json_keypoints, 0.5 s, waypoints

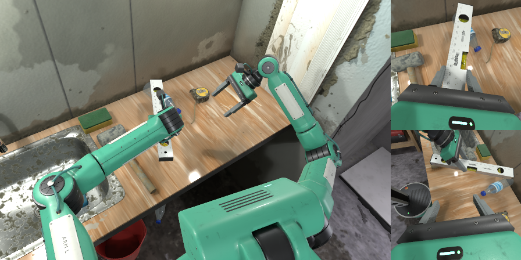R 546 -411 1131, 22 64 -73, 98 -15 16, 85. L 650 -225 1037, 58 -24 -77, -44 -90 -5, 50. Camera 38 177 1925, 45 -43 -78, -59 -80 10
{"right": {"points": [520.1, -488.4, 1219.6, 495.0, -403.4, 1123.1, 597.3, -419.1, 1139.6]}, "left": {"points": [579.7, -196.2, 1130.0, 634.5, -256.3, 1035.1, 665.2, -194.0, 1038.9]}}

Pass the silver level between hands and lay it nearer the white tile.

{"right": {"points": [519.8, -488.1, 1219.6, 495.0, -403.1, 1123.0, 597.2, -419.0, 1139.7]}, "left": {"points": [572.6, -172.7, 1131.7, 608.0, -242.3, 1035.8, 651.7, -202.3, 1041.4]}}
